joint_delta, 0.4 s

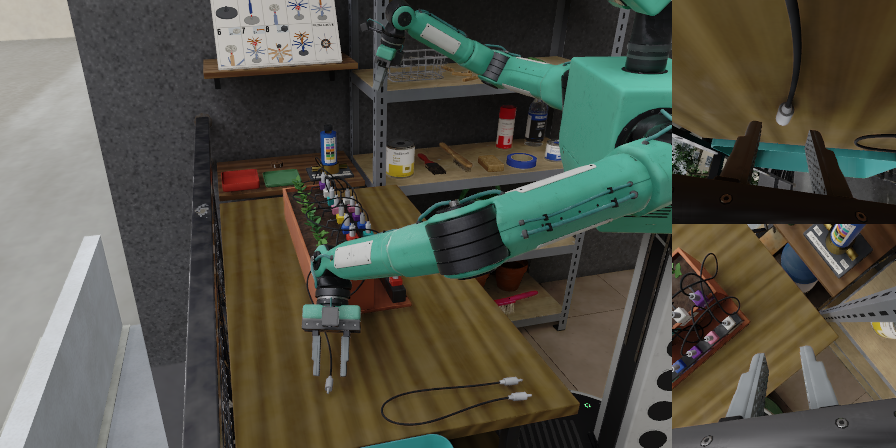R joints 79 70 -51 97 76 -105 32, 589 -524 1203, 29 -11 -95, -21 -98 5, 30. L joints 83 29 -116 77 63 -97 -33, 646 343 856, -2 71 -71, -100 -2 1, 40. Torso joints 685. Base. Camera 535 1141 1569, 10 -89 -45, -99 -10 -2

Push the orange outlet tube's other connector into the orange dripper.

L484493497485487517497488 B500500500
